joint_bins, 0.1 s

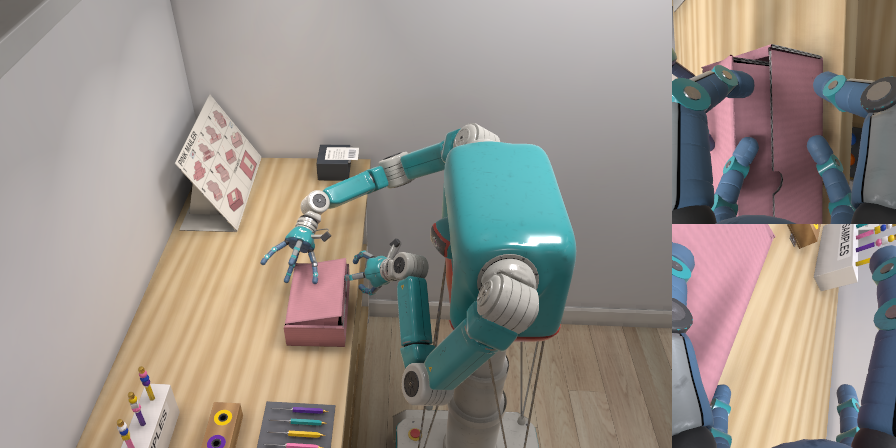R joints 39 38 -41 87 103 -41 14, 533 -75 974, 28 89 -37, 93 -16 32, 126, tips 0 -75 122, 73 0 123, 0 73 123, -73 0 123. L joints 27 5 -64 117 -6 -79 110, 344 -96 943, 62 -50 -61, -75 -60 -28, 58, tips 0 35 123, 35 0 123, 0 -37 124, -34 0 123. Torso joints 514. Base. Camera 268 1186 2196, 8 -76 -64, -100 -6 -5

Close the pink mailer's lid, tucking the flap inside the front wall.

126 128 128 131 125 131 122 255 128 128 128 128 128 128 128 128 128 128 128 128 131 133 131 140 134 120 127 126 128 128 128 128 128 128 128 128 128 128 128 128 128 128 128 128
